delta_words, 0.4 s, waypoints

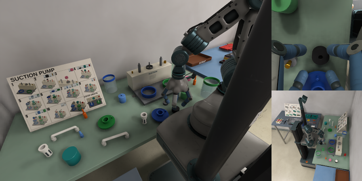R 175 478 518, 1 100 -2, -38 -2 -93, 60, tips 0 -39 158, 39 0 158, 0 39 158, -39 0 158. Base. Camera 534, -5 59 81, 100 9 0

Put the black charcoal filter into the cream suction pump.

R right 2 down 10 near 10 ccw 3 close 1t500500500i500500500m500500500r500500500 B500500500
